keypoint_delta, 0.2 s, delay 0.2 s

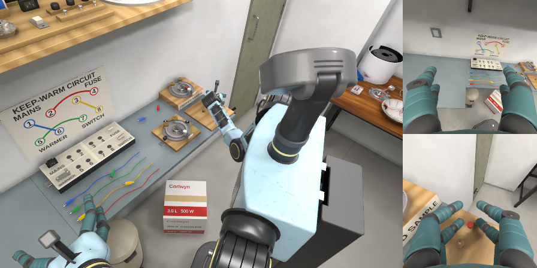R 150 922 1089, 20 57 80, 97 0 -24, 22, tips 19 -19 131, 19 19 131, -19 19 131, -19 -19 131. L -208 489 182, -62 46 63, 66 -12 74, 112, tips 19 66 131, 19 -66 131, -19 -66 131, -19 66 131. Base. Camera 976, 6 75 66, 100 -8 0

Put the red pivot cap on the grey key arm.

R500514500496501501504501499t500501500i500500500m500499500r500500500 L500500500500500500500500500 B500500500
